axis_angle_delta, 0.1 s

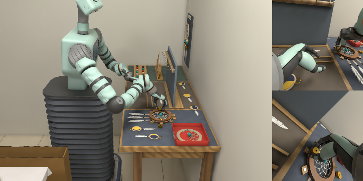R 484 -128 36, 0 1 -100, 99 -12 0, 17, tips 13 25 104, 21 54 105, 5 55 105. L 366 15 79, 18 -72 -67, -97 -25 0, 20, tips 13 -17 105, 13 -62 105, 5 -36 62. Base. Camera 345 -1509 798, 0 91 -42, 100 0 0

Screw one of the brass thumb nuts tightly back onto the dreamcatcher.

right position: 0.1 0.0 0.0; rotation: -0.03 -0.01 -1.00 27.7; gripper: 0.2; thumb: 0.1 1.5 -0.4; index: -0.2 -0.8 -0.2; middle: 0.0 -0.8 -0.3
left position: 0.0 0.0 0.0; gripper: 2.0; thumb: 0.0 0.0 0.0; index: 0.0 0.0 0.0; middle: 0.0 0.0 0.0
base: 0.0 0.0 0.0
